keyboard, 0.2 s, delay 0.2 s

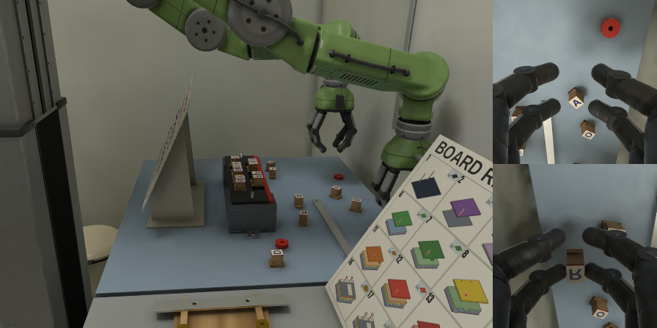R 304 363 722, -1 100 0, -100 -1 -6, 13, tips 18 -15 146, 18 15 147, -18 15 147, -18 -15 147. L 216 321 989, 0 100 0, 99 0 11, 27, tips 19 21 146, 18 -22 147, -18 -21 147, -18 21 146. Base. Camera 434, 1 36 93, 100 -2 0

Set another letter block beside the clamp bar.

R> r1 middle 0 -2 0 L> a20 f8 s25 i4 q18 j1
